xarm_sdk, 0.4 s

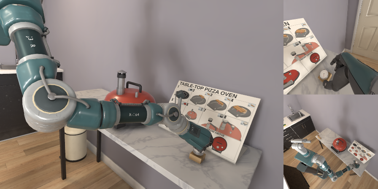R 367 -686 962, 67 -1 -74, -3 -100 0, 37, tips 15 11 124, 15 83 125, 6 44 74, -10 40 66, -21 39 60. Base. Camera -251 -688 1284, 89 37 -26, 40 -91 9
arm.set_servo_cartesian([367.0, -685.9, 961.9, -179.7, -42.2, -1.7])
arm.set_gripper_position(332)
arm.move_thumb(15.2, 10.8, 124.1)
arm.move_index(14.9, 82.9, 124.9)
arm.move_middle(6.1, 43.6, 74.2)
arm.move_ring(-9.9, 40.3, 66.2)
arm.move_little(-21.4, 39.2, 59.5)
base.move(0.0, 0.0, 0.0)

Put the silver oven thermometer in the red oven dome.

arm.set_servo_cartesian([375.1, -694.7, 938.2, -180.3, -42.0, -2.5])
arm.move_thumb(14.9, 10.9, 124.1)
arm.move_index(15.3, 83.7, 124.8)
arm.move_middle(6.9, 43.6, 74.4)
arm.move_ring(-9.8, 40.4, 65.9)
arm.move_little(-21.0, 38.5, 59.5)
